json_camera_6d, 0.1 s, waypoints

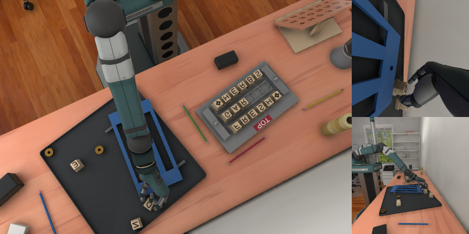R -86 284 1011, -38 77 52, 83 53 -18, 22, tips 15 22 125, 15 74 126, 7 43 74. Base. Camera 1849, 0 -24 -97
{"arm": {"position": [-0.086, 0.284, 1.011], "rotation": [0.409, -0.361, 0.838, 0.830, 0.528, -0.178], "gripper": 0.022, "thumb": [0.015, 0.022, 0.125], "index": [0.015, 0.074, 0.126], "middle": [0.007, 0.043, 0.074]}, "base": [0.000, 0.000, 0.000]}

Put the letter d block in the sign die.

{"arm": {"position": [-0.086, 0.286, 1.023], "rotation": [0.409, -0.361, 0.838, 0.831, 0.526, -0.179], "gripper": 0.013, "thumb": [0.015, 0.028, 0.125], "index": [0.015, 0.066, 0.126], "middle": [0.007, 0.044, 0.073]}, "base": [0.001, 0.000, 0.000]}
